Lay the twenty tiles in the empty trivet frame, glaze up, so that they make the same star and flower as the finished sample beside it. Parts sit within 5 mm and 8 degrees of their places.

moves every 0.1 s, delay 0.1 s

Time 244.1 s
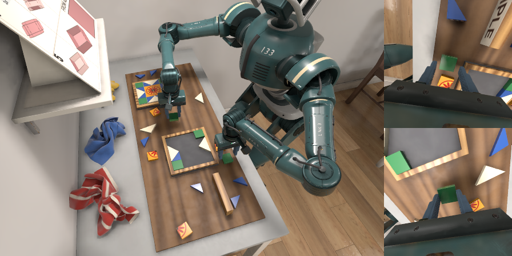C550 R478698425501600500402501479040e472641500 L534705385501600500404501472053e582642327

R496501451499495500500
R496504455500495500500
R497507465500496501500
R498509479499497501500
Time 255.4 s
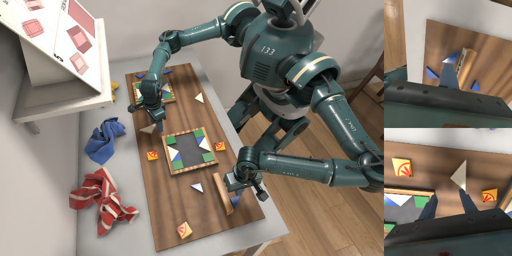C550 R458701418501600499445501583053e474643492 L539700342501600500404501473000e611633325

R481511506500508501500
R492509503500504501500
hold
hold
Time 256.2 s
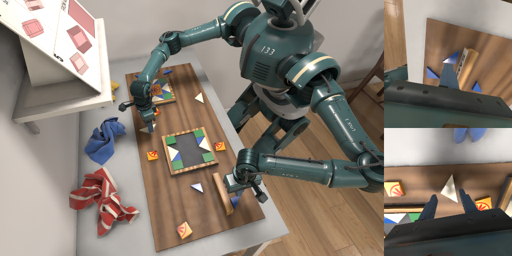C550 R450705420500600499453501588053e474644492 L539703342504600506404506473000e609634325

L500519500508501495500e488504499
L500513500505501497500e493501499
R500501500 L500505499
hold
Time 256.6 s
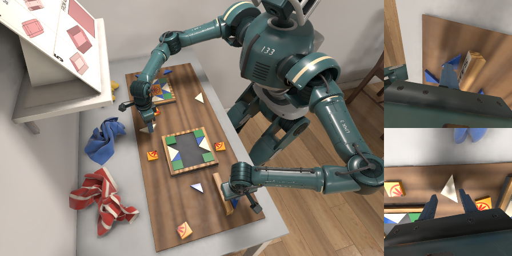C550 R450705420500600499453501588053e474644492 L539709342509599514404513475000e606635325

L500500500
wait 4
L500501500
hold
L500501500
L500501500
hold
hold
hold
L501502501
L502501501
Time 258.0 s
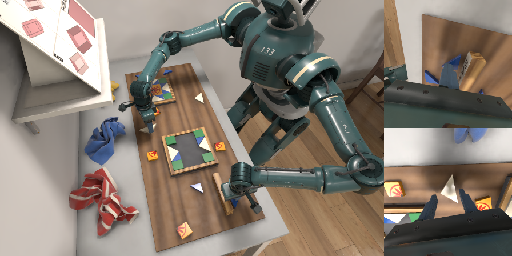C550 R450705420500600499453501588053e474644492 L539709342509599513404512475000e606635325

L503501502
L503501502
L503501502
L503501502
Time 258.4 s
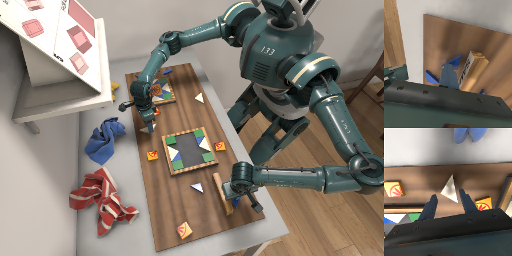C550 R450705420500600499453501588053e474644492 L540709343509599513404512475000e607635325

L503501502
hold
L502501502
L503501502
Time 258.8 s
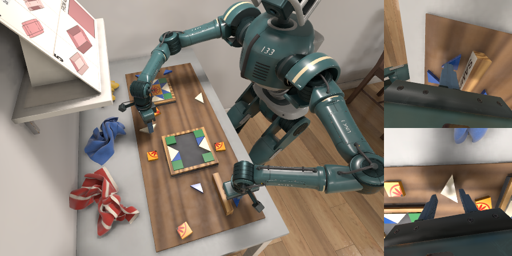C550 R450705420500600499453501588053e474644492 L541709343509599513404512475000e608635325

L503501502
L502500502
L502501502
L502501501
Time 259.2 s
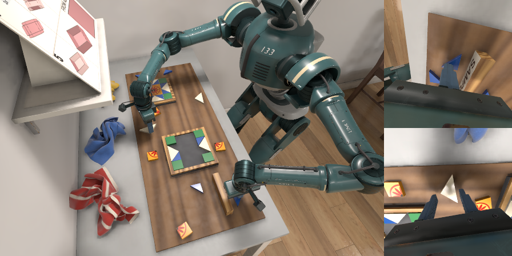C550 R450705420500600499453501588053e474644492 L542709344509599513404512475000e608635325

L503501501
L503501501
hold
hold
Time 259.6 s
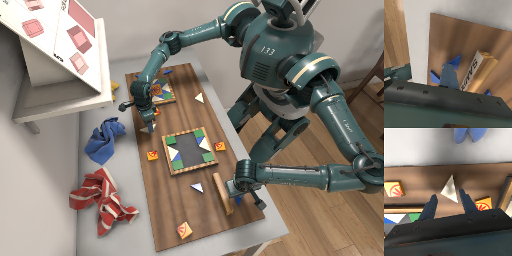C550 R450705420500600499453501588053e474644492 L542709345509599513404512475000e609635325

hold
L500497500
L500494501499499501500
L500491501496499503500
L499491501493500505500
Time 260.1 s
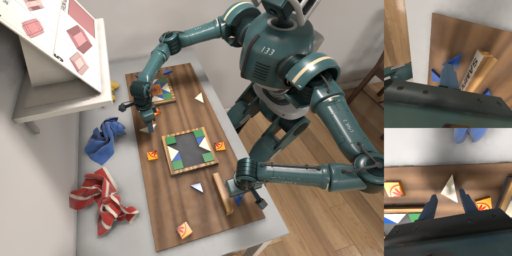C550 R450705420500600499453501588053e474644492 L543707345507599511404510474000e611634325

L498492506492500506500
L497494511492499505500
L497496509495499503500
hold
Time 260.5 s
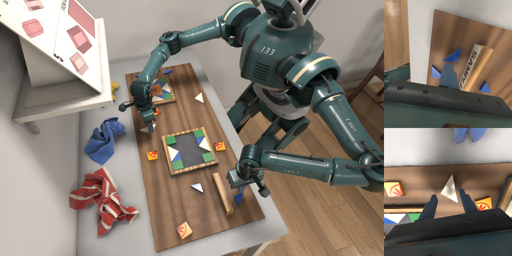C550 R450705420500600499453501588053e474644492 L542704348500600500404500473000e612633325

hold
hold
L499498496
L498496493500502500540
L498496493500510500500
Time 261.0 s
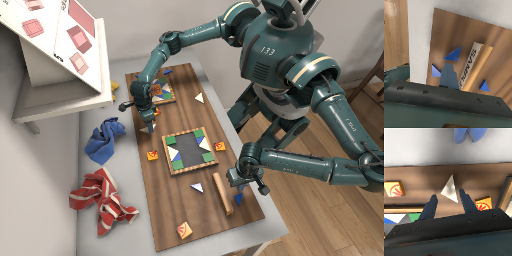C550 R450705420500600499453501588053e474644492 L541703348500600500404500473000e612633325

L498497494500519500500
L498497495500526500500
L499497495500531499500
L499497494500530499500
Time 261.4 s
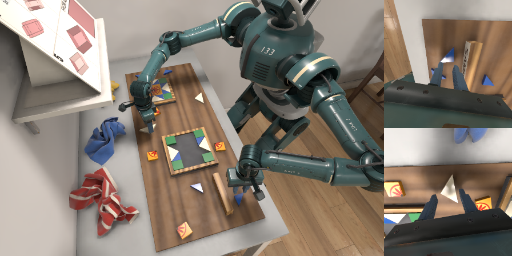C550 R450705420500600499453501588053e474644492 L540702345500600500400500505033e612633325

L498498495500526500500
L498498497500520500500
L499499498500513500500
L500499499500506500500
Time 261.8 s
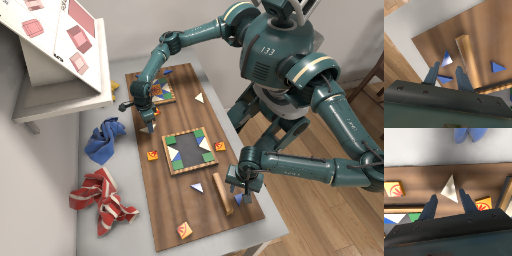C550 R450705420500600499453501588053e474644492 L540701343501600500408500539040e612633325

hold
hold
hold
L500507500
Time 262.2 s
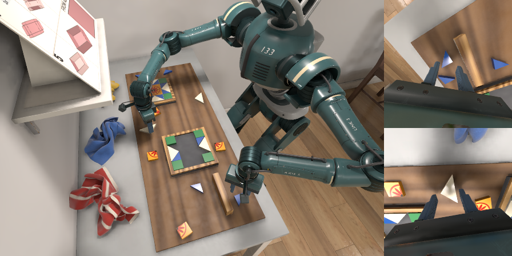C550 R450705420500600499453501588053e474644492 L540700342501600500409500542040e612633325

L499514500
L499518500
L500518499
L501515500
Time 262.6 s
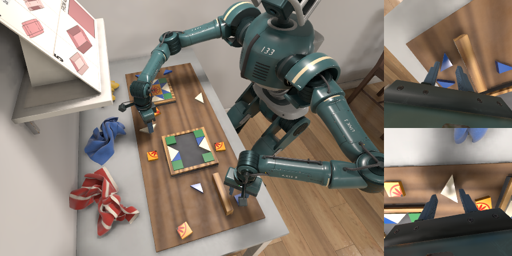C550 R450705420500600499453501588053e474644492 L539707342501600500409500542040e611634325

L500510500
L500505500
hold
hold
